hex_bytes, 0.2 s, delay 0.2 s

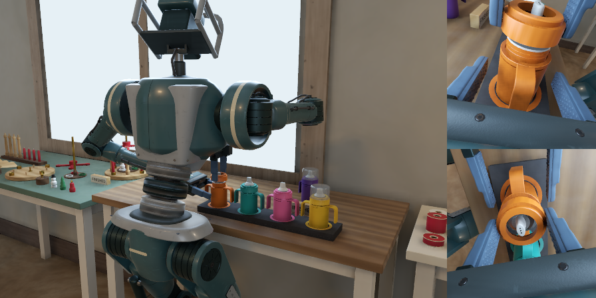R -16 355 1314, 0 100 0, 42 1 91, 57. L -31 418 1321, 84 21 -50, -52 1 -86, 82. Base. Camera 483, 0 19 98, 100 0 0

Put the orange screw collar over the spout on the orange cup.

7FF7FF83A80080080086E809809840800800800411800800800
